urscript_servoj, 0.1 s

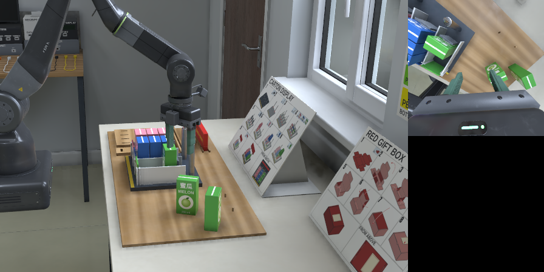R joints 7 38 87 0 55 -48, 541 -124 974, 0 1 -100, 65 -76 0, 63. Torso joints 492. Base. Camera 285 -1617 1575, 20 92 -35, 98 -20 2
servoj([0.1234, 0.6577, 1.5159, 0.0064, 0.9657, -0.8341])
rq_move(108)
set_torso([0.492])
set_base([0.000, 0.000, 0.0000])

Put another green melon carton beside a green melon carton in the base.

servoj([0.2186, 0.6988, 1.4653, 0.0029, 0.9705, -1.2327])
set_base([0.000, 0.000, -0.0002])
